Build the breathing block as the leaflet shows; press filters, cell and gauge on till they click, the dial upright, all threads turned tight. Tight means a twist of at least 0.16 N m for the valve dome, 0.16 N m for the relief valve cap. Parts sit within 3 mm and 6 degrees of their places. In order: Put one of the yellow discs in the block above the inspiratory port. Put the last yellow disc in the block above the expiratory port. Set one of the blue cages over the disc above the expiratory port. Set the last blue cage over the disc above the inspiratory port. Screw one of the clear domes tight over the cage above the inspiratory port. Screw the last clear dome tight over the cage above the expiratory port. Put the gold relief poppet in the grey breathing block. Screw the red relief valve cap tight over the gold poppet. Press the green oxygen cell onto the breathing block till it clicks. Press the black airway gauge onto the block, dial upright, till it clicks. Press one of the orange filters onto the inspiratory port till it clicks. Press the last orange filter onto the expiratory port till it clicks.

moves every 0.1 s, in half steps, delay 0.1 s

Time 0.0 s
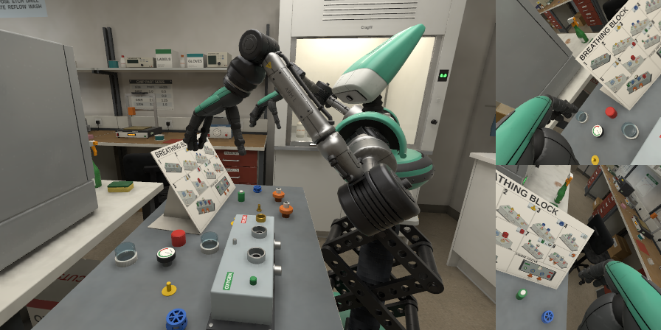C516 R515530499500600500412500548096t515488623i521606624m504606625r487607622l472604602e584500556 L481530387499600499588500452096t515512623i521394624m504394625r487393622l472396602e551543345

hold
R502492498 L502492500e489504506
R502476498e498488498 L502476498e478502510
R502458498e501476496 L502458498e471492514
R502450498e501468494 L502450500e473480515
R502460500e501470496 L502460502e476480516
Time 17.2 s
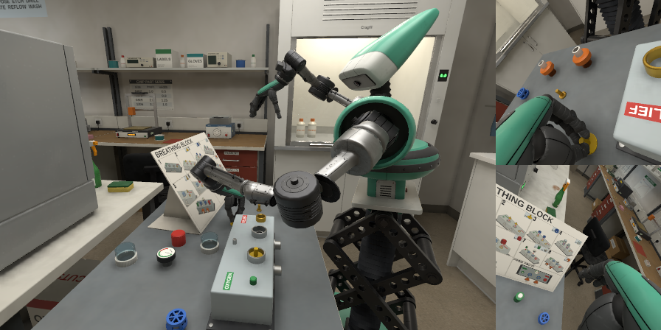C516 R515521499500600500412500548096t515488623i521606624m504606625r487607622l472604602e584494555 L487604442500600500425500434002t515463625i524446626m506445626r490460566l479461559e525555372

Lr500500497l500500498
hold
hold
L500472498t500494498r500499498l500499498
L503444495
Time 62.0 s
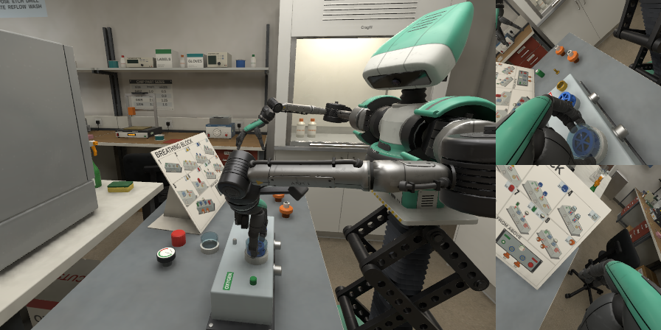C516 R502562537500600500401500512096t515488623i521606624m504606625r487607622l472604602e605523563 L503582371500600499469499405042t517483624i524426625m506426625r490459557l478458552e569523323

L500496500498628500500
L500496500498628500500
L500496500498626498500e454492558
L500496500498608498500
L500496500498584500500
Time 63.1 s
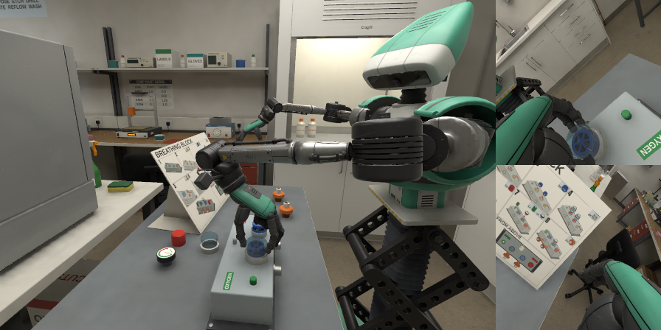C516 R502562537500600500401500512096t515488623i521606624m504606625r487607622l472604602e605523563 L503582371499600498403499523042t515483624i524426625m506426625r490457556l478458551e551521343

L500496502500480500500t500501500i500499500m500499500e502496498
L500496502500462502500t500502500i500499500m500499500
L498498502500428502500t500502500i500498500m500498500
L498500500502398500500t500503500i500498500m500498500e523508468
L498500498502378500500t500507500i499492500m500493500r500501502l500501501
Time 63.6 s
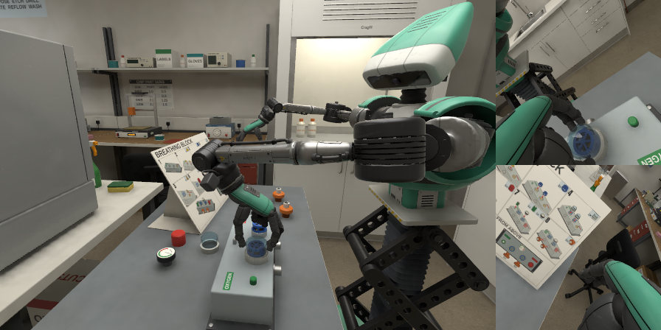C516 R502562537500600500401500512096t515488623i521606624m504606625r487607622l472604602e605523563 L503582372498600498400498497047t515485624i525423626m506423626r490457556l478458551e551521342

L500500498502374500500i499490500m500492500r500502506l501502505
L500502498502374500500i499494500r500501504l501501504e572506427
L500500498502374500500r500503504l501502504
L500498500502374502500r500502504l500501504
L502500498502374502500
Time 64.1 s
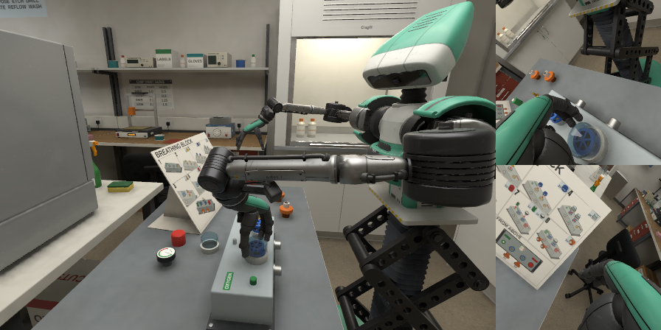C516 R502562537500600500401500512096t515488623i521606624m504606625r487607622l472604602e605523563 L502582371500600498454498411062t515492624i523414626m506415626r490459561l479460555e565523327

L502500498502376502500l500499503
L502500498502380502500r500500502l501500502
L502500500502390502500
L502500500502400502500r500499501
L500500500502406502500r500499501
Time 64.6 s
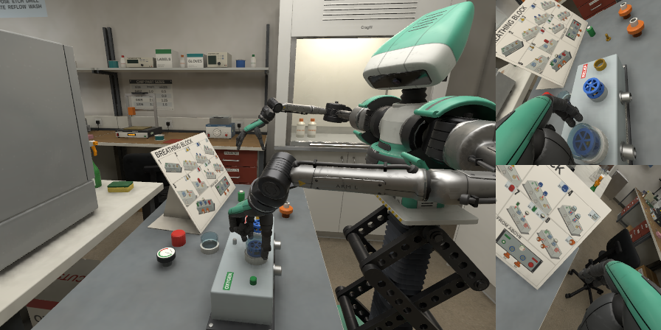C516 R502562537500600500401500512096t515488623i521606624m504606625r487607622l472604602e605523563 L502582371501600499554499416063t515492624i523414626m506415626r490461565l479461560e587525314

L500500500500406500500
L500500500500406500500
L502500500500402500500
L502500498500396502500e464490507
L500500498500390502500
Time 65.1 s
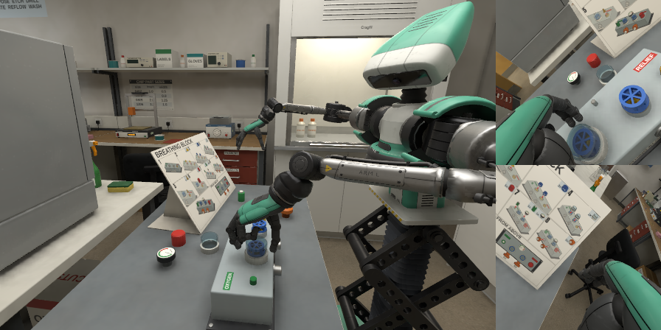C516 R502562537500600500401500512096t515488623i521606624m504606625r487607622l472604602e605523563 L503582371500600501598500481063t515492624i523414626m506415626r490460566l479461560e592526312

L498498498498382502500
L500502500498376500500
L500500500498374500500e390480561
L502500500498380500500t500496500i500503500m500504500
L502496500498398500500t500495500i500504500m500505500
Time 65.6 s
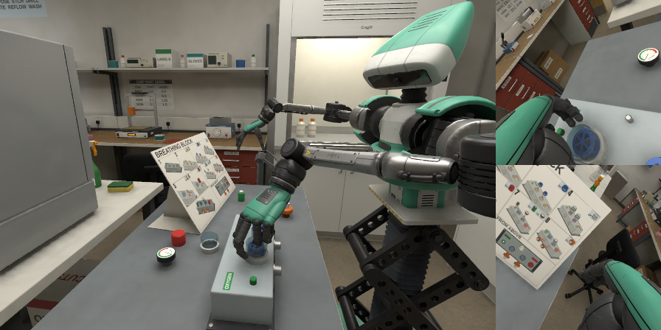C516 R502562537500600500401500512096t515488623i521606624m504606625r487607622l472604602e605523563 L503582371498600502569500573063t515492624i523414626m506415626r490460566l479461560e573522321

L504500501498426498500t500495500i500504500m500505500
L504498499498460498500t500496500i500504500m500506500
L502500498498492498500t500496500i500504500m500506500
L500500498500526498500t500496500i500505500m500506500
L500500498500558498500t500501500i500505500m500506500e537492469
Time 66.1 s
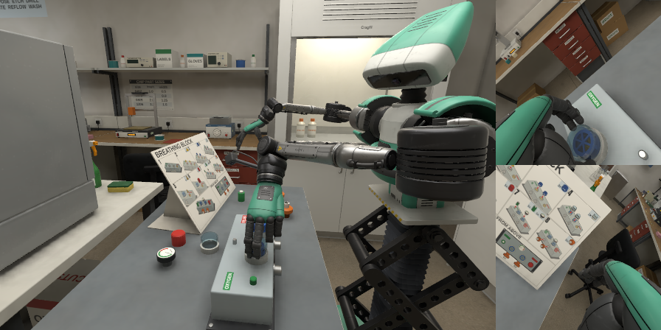C516 R502562537500600500401500512096t515488623i521606624m504606625r487607622l472604602e605523563 L503582371498600500522501598050t515486624i523420626m506423626r490460566l479461560e561522330

L500500498500588498500i500506500m500506500
L500500500500608500500i500506500m500501500
L500502500502618500500i500506500m500500499
L500502502502618500500t500497500i500502500m500503499
L500500502500616500500t500489499i500505499m500507498r500500498l500499498
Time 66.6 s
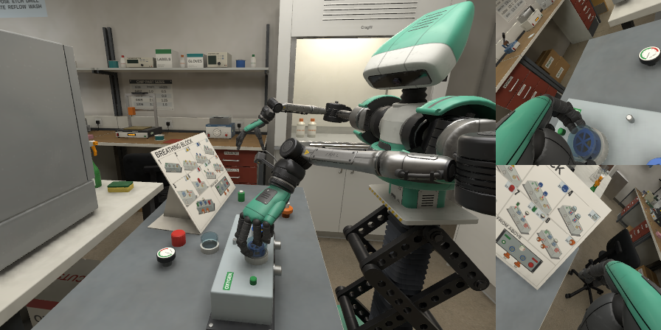C516 R502562536500600500401500512096t515488623i521606624m504606625r487607622l472604602e605523563 L503582370499600501582500557046t515488624i524427626m506427626r490460566l479461560e577522318

L501500504500614500500t501481497i499509497m500510497r500500497l500500497
L501500504502606500500t501480496i499511497m500511496r500500497l501500497
L502498502502600498500t501481497r500500497l501500497
L502498502502596498500i499512498m500512497r500500497
L501498504502596500500r500500497l500500498
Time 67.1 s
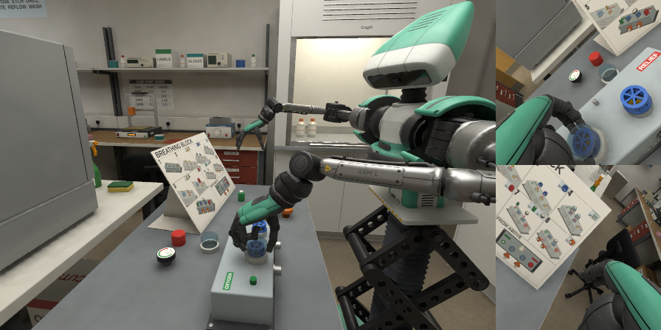C516 R502562537500600500401500512096t515488623i521606624m504606625r487607622l472604602e605523563 L502582371500600499594500467041t515484624i523427625m506428625r490460563l479461556e593525312

L502498502502596500500r500500497l500500498
L502498502502600498500e448488514
L502498502500606498500m500511496r500499497l500499498
L502496500500612498500
L502496500500616498500
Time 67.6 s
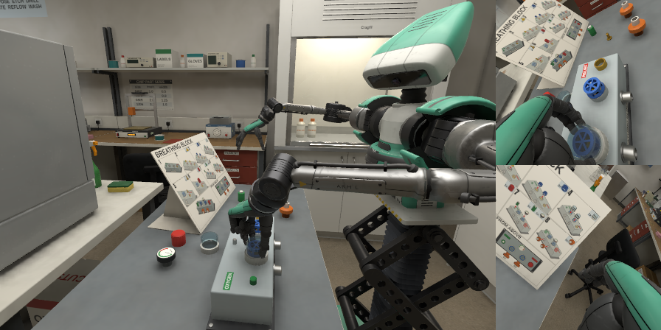C516 R502562537500600500401500512096t515488623i521606624m504606625r487607622l472604602e605523564 L502582371500600499538499408041t516484624i524427626m506429626r490460559l479460553e584524315

L502496500500620498500r499499499l500499499e403492558
L502496498500618498500
L502496498498602498500
L500496498498578498500r500499499l500499499
L500496498498546498500
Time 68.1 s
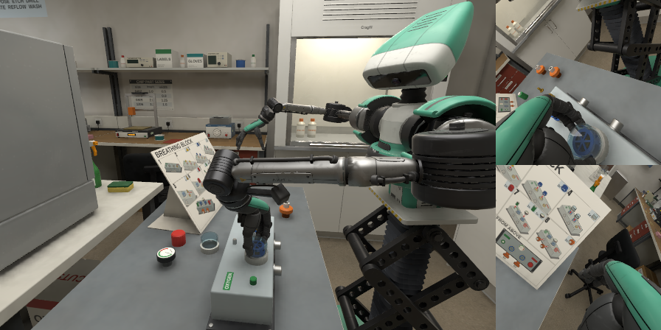C516 R502562537500600500401500512096t515488623i521606624m504606625r487607622l472604602e605523563 L503583372499600499445499416041t516484624i524426626m506428625r490459557l478459552e564523328

hold
hold
hold
L499496496498504500500
L499496496498508500500
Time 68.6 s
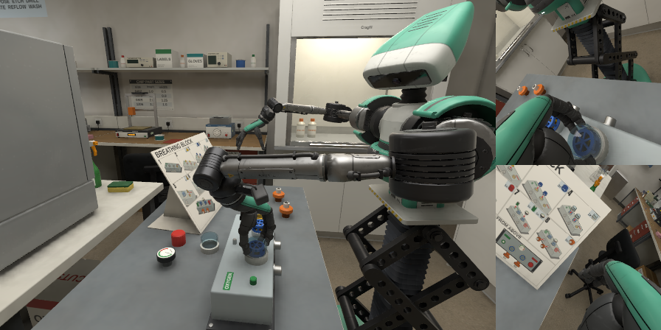C516 R502562537500600500401500512096t515488623i521606624m504606625r487607622l472604602e605523563 L503583372500600499429499429041t516484624i524426626m506428625r490458556l478458551e560523331

L498496498498510500500
L498496498500512500500
L499496496500528500500e484490517
L499496496498544500500
L498496498498554500500
